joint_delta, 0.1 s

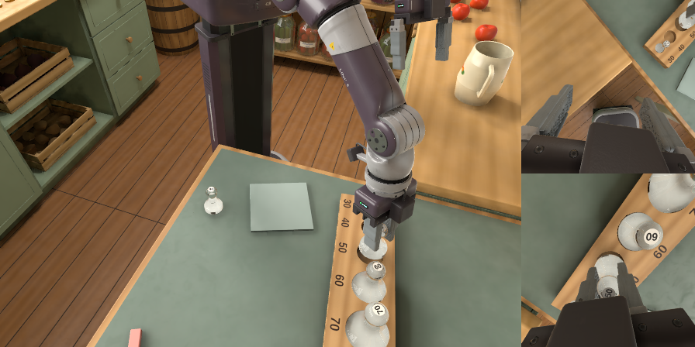R joints 0 74 21 33 0 42 0, 643 -192 81, 17 0 -98, 0 -100 0, 27. L joints -15 16 25 120 1 -6 -1, 439 89 247, 41 -11 -91, -26 -97 0, 94. Torso joints 804. Camera 844 -586 657, -57 39 -73, 56 83 0

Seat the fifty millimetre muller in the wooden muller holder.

R500511495493500501501474
